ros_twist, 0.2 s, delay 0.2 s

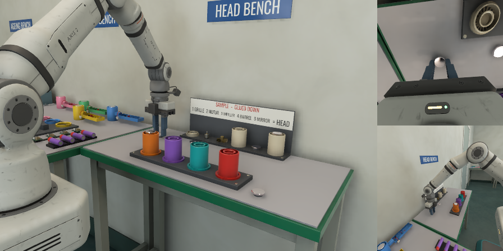R 646 164 20, -1 0 -100, 0 -100 0, 28. Camera -137 -569 315, 77 59 -24, 61 -79 2

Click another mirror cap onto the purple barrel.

twist: {linear: {x: -0.105, y: -0.130, z: 0.085}, angular: {x: 0.00, y: 0.00, z: 0.00}}
gripper: {position: 0.000}
